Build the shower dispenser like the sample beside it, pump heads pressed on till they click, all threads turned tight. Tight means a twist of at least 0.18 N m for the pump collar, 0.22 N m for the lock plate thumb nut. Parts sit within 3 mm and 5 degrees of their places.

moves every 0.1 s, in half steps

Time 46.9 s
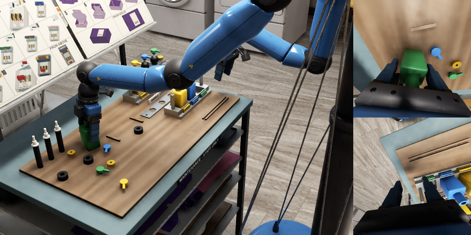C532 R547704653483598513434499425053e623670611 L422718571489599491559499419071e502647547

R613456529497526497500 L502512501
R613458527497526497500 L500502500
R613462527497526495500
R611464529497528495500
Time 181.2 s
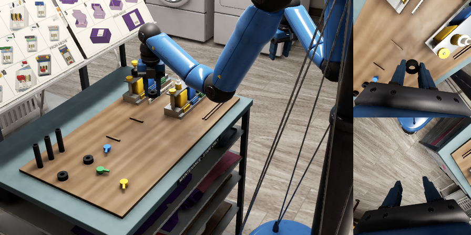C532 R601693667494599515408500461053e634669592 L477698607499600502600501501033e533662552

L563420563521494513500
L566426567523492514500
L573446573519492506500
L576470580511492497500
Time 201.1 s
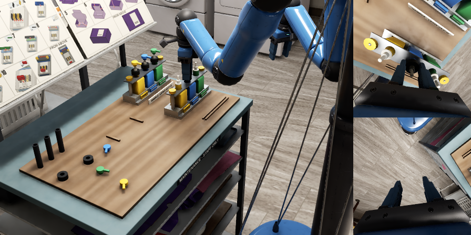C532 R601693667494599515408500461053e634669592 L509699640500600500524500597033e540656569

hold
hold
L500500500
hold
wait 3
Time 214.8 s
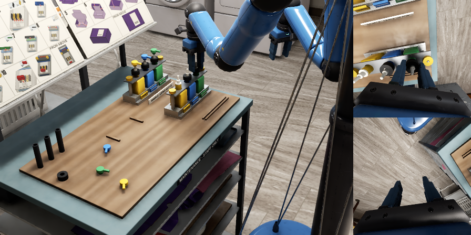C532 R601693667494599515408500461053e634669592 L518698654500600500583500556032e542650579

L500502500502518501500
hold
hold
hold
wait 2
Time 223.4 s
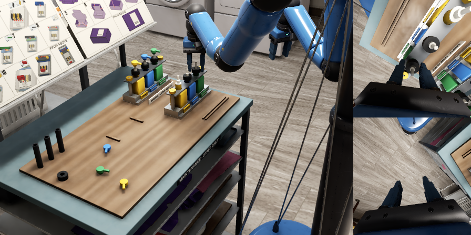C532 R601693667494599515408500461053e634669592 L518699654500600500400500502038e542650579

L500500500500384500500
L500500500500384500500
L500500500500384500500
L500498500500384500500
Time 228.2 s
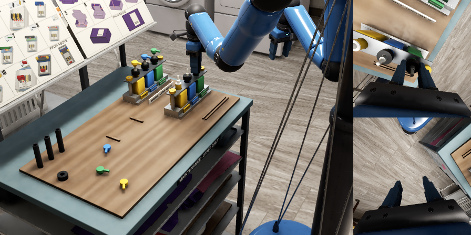C532 R601693667494599515408500461053e634669592 L518699654500600500535500594033e542650579

hold
L500500500500504500510
hold
hold
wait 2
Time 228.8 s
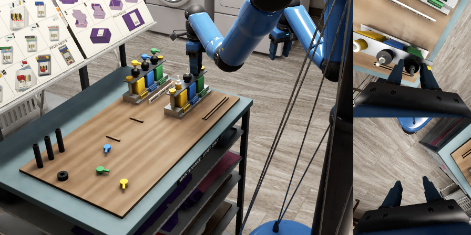C532 R601693667494599515408500461053e634669592 L518699654500600500536500593042e542650579

hold
L501492498
L501460498
L496428494502496501508
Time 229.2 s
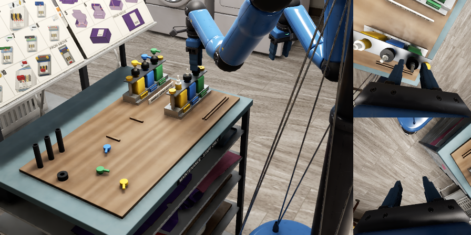C532 R601693667494599515408500461053e634669592 L518693654500600500537500593049e542650579

L477416475511474504500
L454424449520446504500
L432450420522422503500
L418476405523406499500
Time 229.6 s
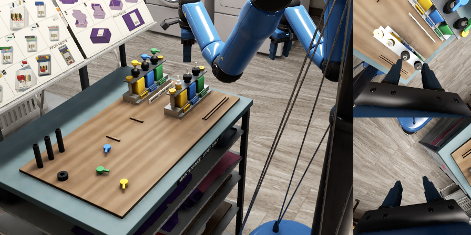C532 R601693667494599515408500461053e634669592 L507680642494599513493486599050e540655571

L413492401520400496500
L413496401516400495500
L415500402513400492500
L414504404512400489500
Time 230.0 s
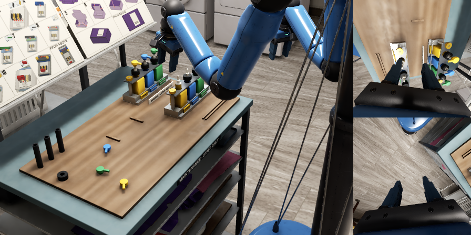C532 R601693667494599515408500461053e634669592 L488679620487597519427478565050e537662556

L414508404510400489500
L413508401508400488500
L413508401508400488500
L414508404508402488500
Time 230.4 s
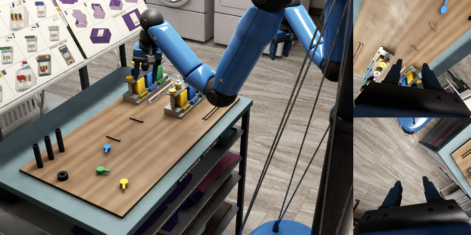C532 R601693667494599515408500461053e634669592 L469680599483597515401484495050e533663548

L416510404506402487500
L414510404506402487500
L414510404507402485500
L416512404505400485500
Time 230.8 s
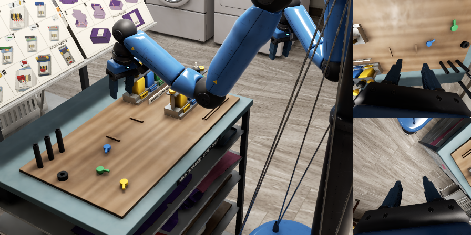C532 R601693667494599515408500461053e634669592 L450683578486599508431496428050e524661543

L416512404501400484500
L415512402500400481500
L414512404498400480500
L416514404498400482500
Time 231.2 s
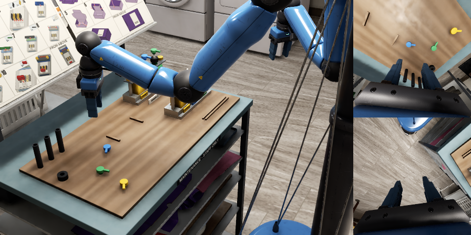C532 R601693667494599515408500461053e634669592 L431686557498600501500501400050e508653538

L416514404499402491500
L414514404499400497500
L415518406499402502500
L422524413499408502500
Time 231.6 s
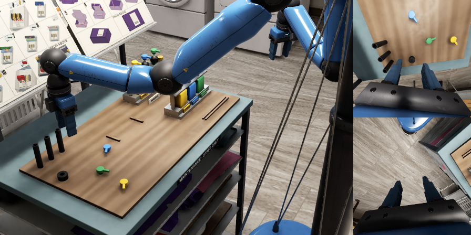C532 R601693667494599515408500461053e634669592 L415689538501600500561500421050e493641531

L445534437499434502500
L469538466499464502500
L487526489499484502500
L496508501
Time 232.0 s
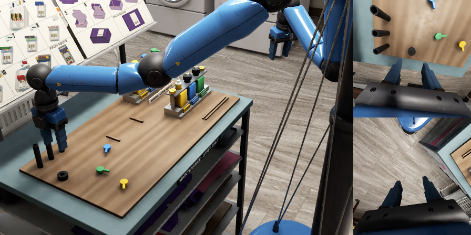C532 R601693667494599515408500461053e634669592 L407696529501600500585499447050e486633526

hold
hold
hold
hold
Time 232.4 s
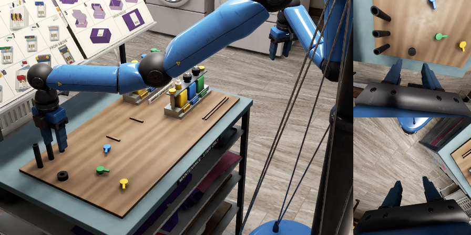C532 R601693667494599515408500461053e634669592 L407696529500600500584500446050e486633527

R500504500 L500504500
R500514500e500516500 L500514500e502518501
R500530500e499534502 L502530501e502536501
R500542500e500542500 L502544501e502544501
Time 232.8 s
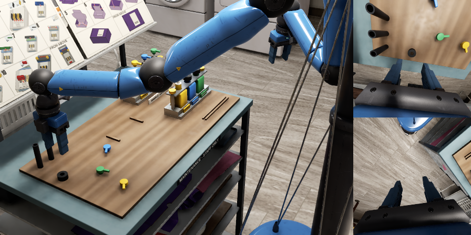C532 R601698667494599515408500461053e634672592 L407701529500600500584500446050e486637527

R500552500e501540496 L500552500e500542500
R500550500e501540496 L498550499e500540500
R500544500e501540498 L498542499e500542500
R500542500e500542500 L500540500e500542500
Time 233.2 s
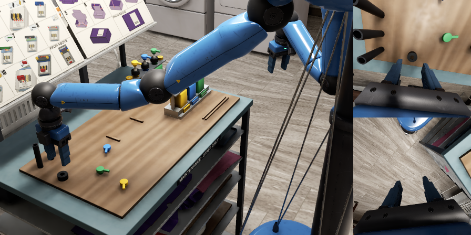C532 R601709667494599515408500461053e634681591 L407712529500600500584500446050e486646527

R503540499e499542502 L502538501e502544501
R503538499e499542502 L502538501e502544501
R500536500e499542502 L500538500e502544501
R500528500e497542508 L500528500e502542501
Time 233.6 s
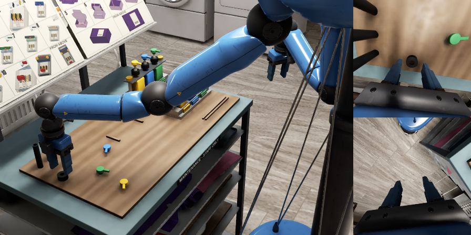C532 R601716667494599515408500461053e634691591 L407720529500600500584500446050e486656527

R500512500
hold
hold
L503502499
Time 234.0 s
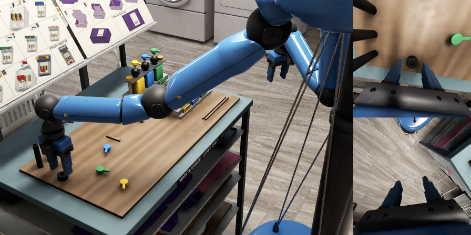C532 R601718667494599515408500461053e634694592 L407721529500600500584500446050e486659527

hold
L500504500
L500520500
L500536500
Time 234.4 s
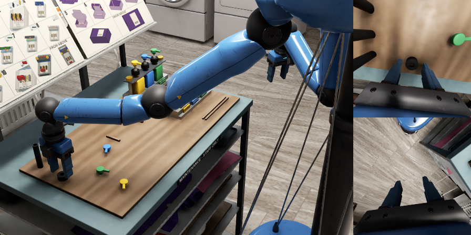C532 R601718667494599515408500461053e634694592 L407724529500600500584500446050e486658527

L500528500
hold
L500500500
L502500501499500502475
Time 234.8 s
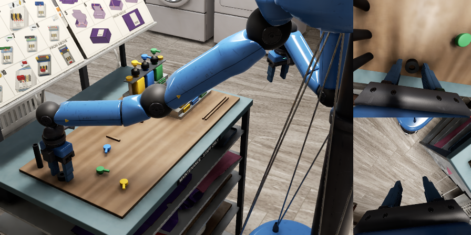C532 R601718667494599515408500461053e634694592 L407727529500600500584500446050e486658527

hold
hold
hold
hold
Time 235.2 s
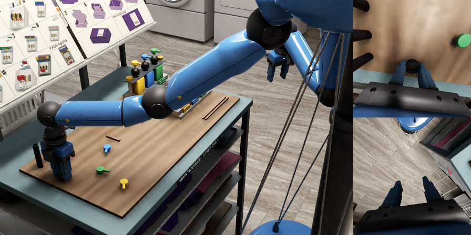C532 R601718667494599515408500461053e634694592 L407727529500600500584500446033e487659527

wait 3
R500498500 L500498500500500500490
R500488500e500488500 L500488500e498486499
R500474500e500474500 L500474500e498472499
R500464500e500462500 L500462500e498462499
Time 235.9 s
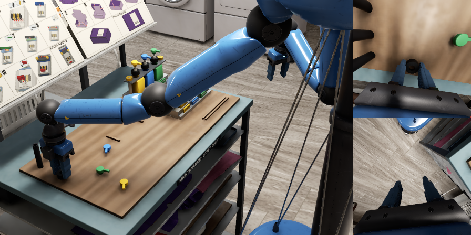C532 R601715667494599515408500461053e634691592 L407724529500600500584500446033e486656527

R502454501e499460504 L503454499e501460498
R502448501e498460506 L501446498e501460498
R500452500e499460504 L500452500e500460500
R500458500e500460500 L500460500e500458500
